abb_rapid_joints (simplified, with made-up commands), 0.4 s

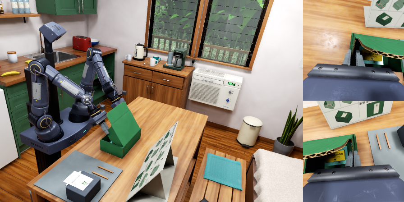R joints -76 24 -57 117 -33 22 50, 486 -100 147, 64 -1 -77, -5 -100 -3, 2. L joints -42 13 -19 117 -59 31 67, 488 118 148, 64 0 -77, 4 -100 3, 14. Torso joints 441. Base. Camera 1081 -999 899, -32 84 -44, 91 39 10
T_ROB_R: MoveAbsJ [-75.8,23.7,-57.4,116.5,-33.2,22.3,50.2], v10, fine, tool0;
T_ROB_R: g_MoveTo 1.9;
T_ROB_L: MoveAbsJ [-41.9,13.5,-18.6,117.1,-58.6,31.3,67.1], v10, fine, tool0;
T_ROB_L: g_MoveTo 14.1;
Set_torso [441.3];
Set_base [0.0,0.0,0.0];

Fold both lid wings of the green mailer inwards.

T_ROB_R: MoveAbsJ [-75.8,23.8,-57.4,116.5,-33.2,22.2,50.2], v10, fine, tool0;
T_ROB_R: g_MoveTo 0.3;
T_ROB_L: MoveAbsJ [-42.0,7.7,-17.3,118.4,-56.5,35.0,60.3], v80, fine, tool0;
T_ROB_L: g_MoveTo 13.9;
Set_base [0.0,-0.1,0.0];
